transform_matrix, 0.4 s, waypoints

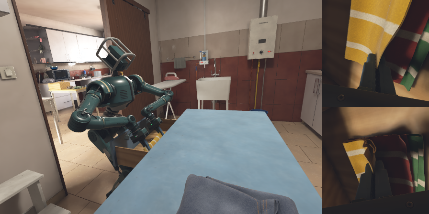R 382 -222 677, 54 0 -84, -84 0 -54, 3. L 381 -4 673, 55 1 -83, -83 1 -55, 3. Base. Camera 848 -990 1172, -41 88 -25, 91 40 -8
right matrix: 0.001 -0.840 0.543 0.382 -1.000 0.000 0.002 -0.222 -0.001 -0.543 -0.840 0.677; gripper: 0.003
left matrix: -0.001 -0.833 0.553 0.381 -1.000 0.009 0.012 -0.004 -0.015 -0.553 -0.833 0.673; gripper: 0.003
base: 0.000 0.000 0.000

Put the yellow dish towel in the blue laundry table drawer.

right matrix: 0.002 -0.852 0.524 0.375 -1.000 -0.001 0.001 -0.223 0.000 -0.524 -0.852 0.673; gripper: 0.000
left matrix: -0.001 -0.843 0.538 0.374 -1.000 0.010 0.013 -0.003 -0.016 -0.538 -0.843 0.669; gripper: 0.000
